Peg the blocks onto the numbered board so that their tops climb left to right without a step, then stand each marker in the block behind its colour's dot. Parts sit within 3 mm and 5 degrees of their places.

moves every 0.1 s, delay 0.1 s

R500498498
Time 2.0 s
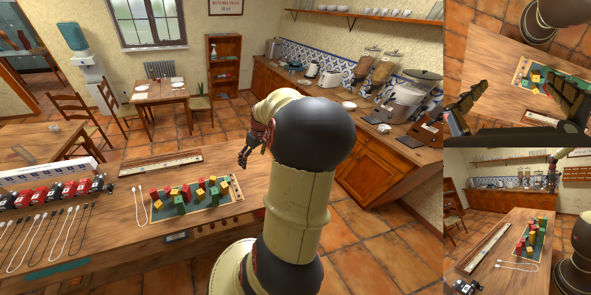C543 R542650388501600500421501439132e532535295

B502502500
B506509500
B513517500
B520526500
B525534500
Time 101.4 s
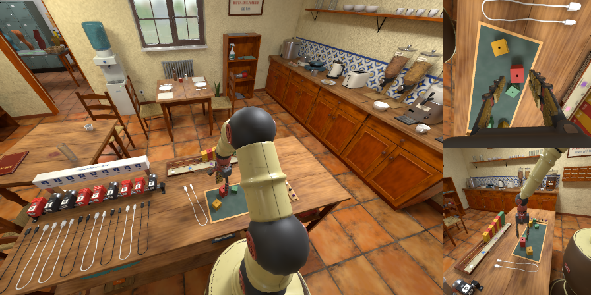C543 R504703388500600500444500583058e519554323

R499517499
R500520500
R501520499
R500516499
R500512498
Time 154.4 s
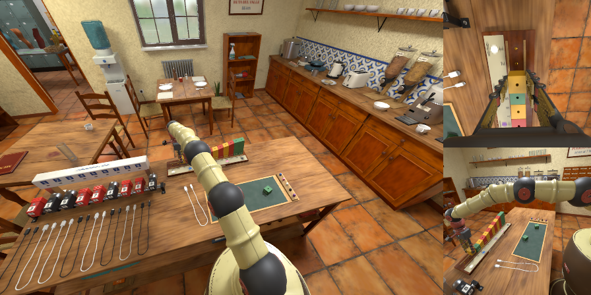C543 R430713450500600500475500597039e479613362

R504503499
R502504499
R501503499
R501502498
R501503498
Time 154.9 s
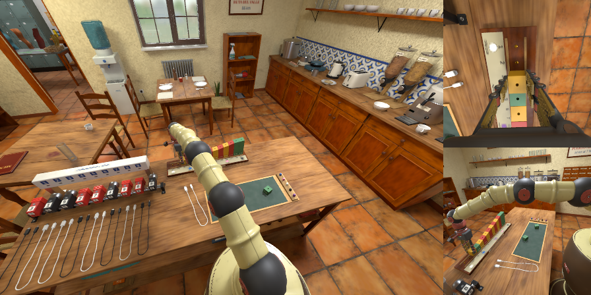C543 R431716451500600500475500597039e479613362

R501504498
R501504498
R501503498
R501501498
hold
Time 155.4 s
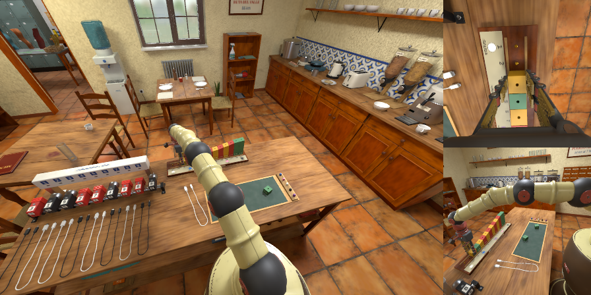C543 R431718450500600500475500597039e479615363

hold
R501500498500500500519
hold
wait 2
R501498499
hold
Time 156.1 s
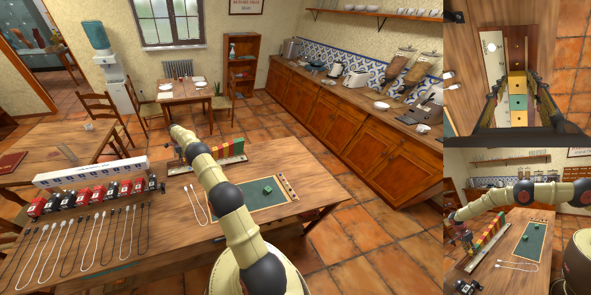C543 R431719450500600500475500597052e479615363

hold
hold
R501496498
R501491498
R501481498
R502470498
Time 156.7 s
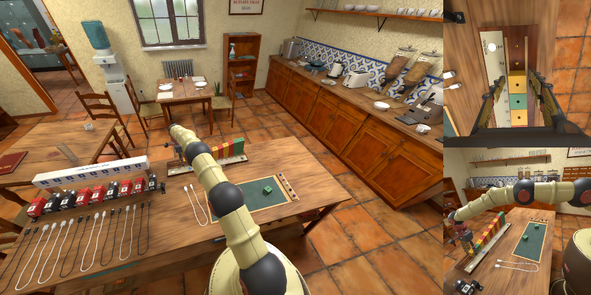C543 R431718450500600500475500597058e479614362

R510462495500502500500
R523460490500505499500
R537460485500508500500
R548462481500511500500
R556464478499513500500
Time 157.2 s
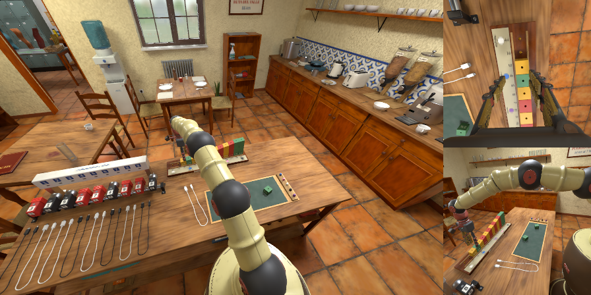C543 R440700447500600501482499598058e486595357

R562467476499515499500
R566472475499515499500
R567479474499515499500
R567486473499516499500
R568493473499516499500
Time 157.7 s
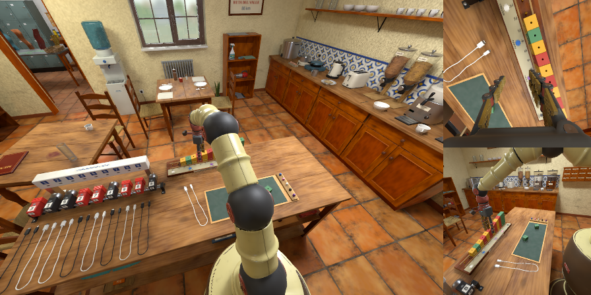C543 R471685435500600501508499600058e504569345

R568498474499516499500
R567500474499516499500
R567501473499516499500
R567505473499515499500
R567512473499515499500
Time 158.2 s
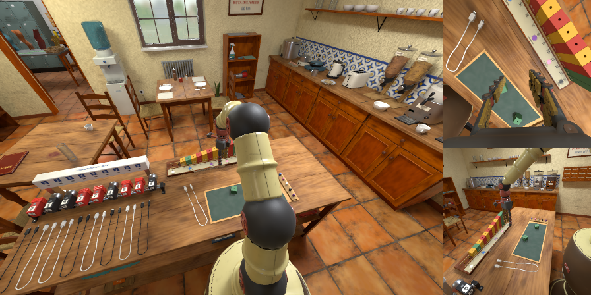C543 R507684421500600501537499593058e521557333

R567520473499516499500
R567526473499516499500
R568530473499516499500
R567531474500516499500
R566530474500515499500
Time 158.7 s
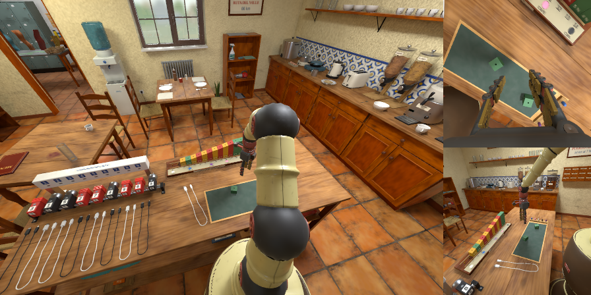C543 R542695407499600500562501579058e536556330

R563528475500514498500
R554524478500513498500
R542518482500510499500
R527511488500506499500
R515506493500504498500
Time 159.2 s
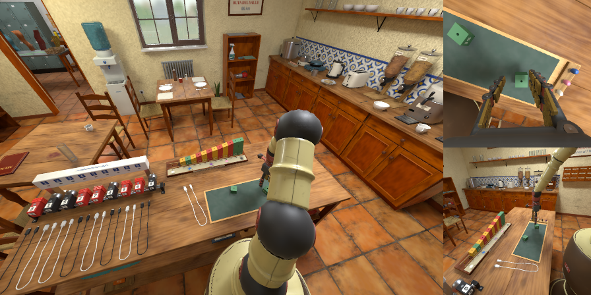C543 R572709395499600500579501562058e550561331

R506501497
hold
hold
hold
R500505499
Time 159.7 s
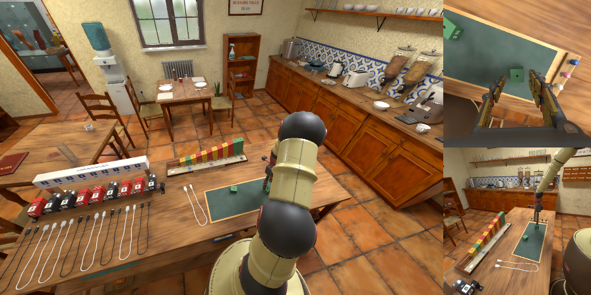C543 R576711394500600500581500559058e552562331

R500511499
R500517499
R500519500
R500519499
R499517498
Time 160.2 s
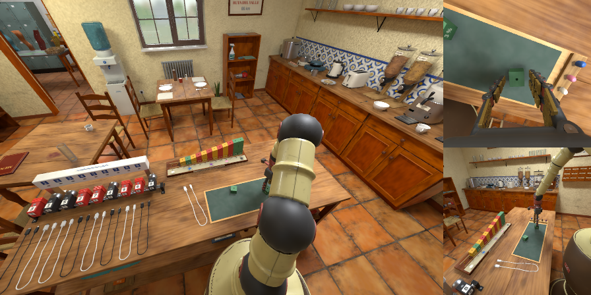C543 R576718394500600500581500559058e554566335

R500511498
R500506498
R500502499
hold
hold
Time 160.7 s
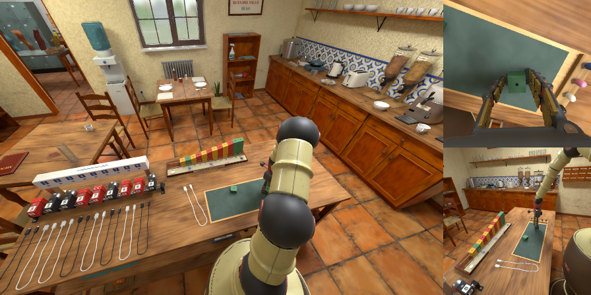C543 R576725394500600500581500559058e555570338

hold
hold
hold
R499498498
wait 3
R500498499500500500460
R500498499500500500460
R500498499500500500460
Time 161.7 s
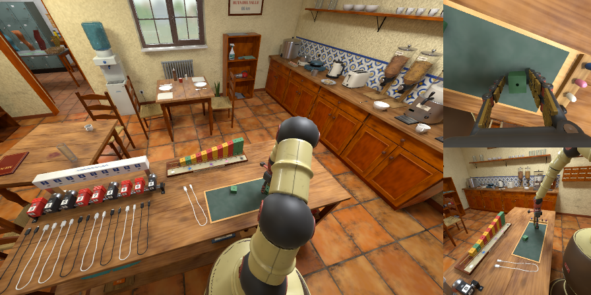C543 R576725394501600500581500559058e554570338

hold
R500498499500500500460
R500498499500500500460
R500498499500500500460
hold
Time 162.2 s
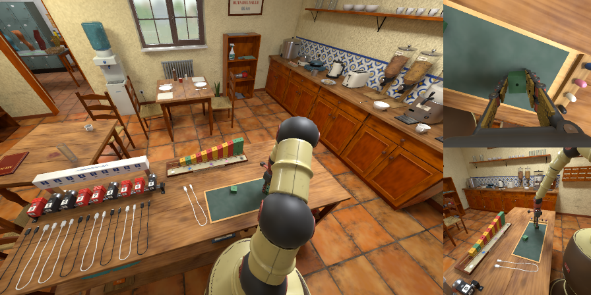C543 R576724394500600499581500559039e555570338

hold
hold
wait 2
R500494498
R498489499501499500500
R489480502501497500500
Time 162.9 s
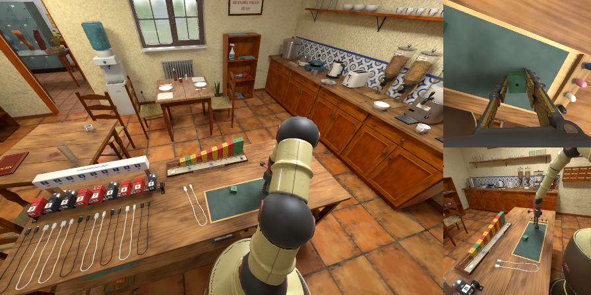C543 R576724394500600499581500559039e554569337

R477473506500495500500
R460468513499492500500
R446468517499488501500
R437468520500486501500
R433467521500485501500
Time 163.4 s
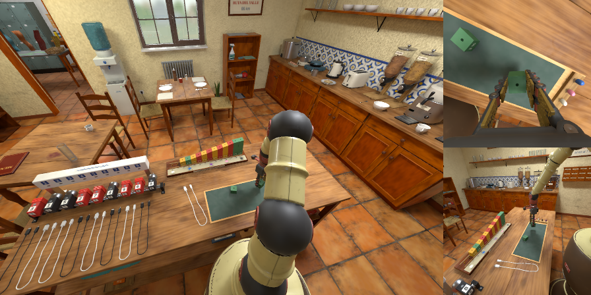C543 R560711400501600500573499568039e544562334

R432468522500485501500
R432470522500485501500
R431475521500485501500
R431480522500485501500
R431487522500485501500
